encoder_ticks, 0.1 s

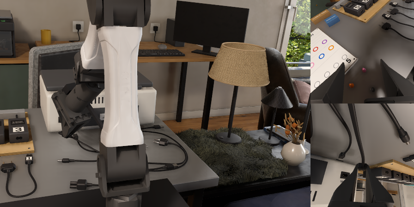R joints -2 14 128 -1 70 -24, 462 -271 845, 60 33 -73, -49 87 -1, 18. L joints -56 12 145 31 36 72, 302 369 879, 63 -52 -58, -70 -71 -12, 75. Camera -444 -125 1270, 86 -38 -34, -37 -92 8
2026,2212,3507,2032,2840,1774,18,1409,2189,3698,2399,2455,2862,75

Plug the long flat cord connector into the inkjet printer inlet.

2045,2223,3502,2010,2898,1844,8,1409,2189,3698,2399,2455,2862,75
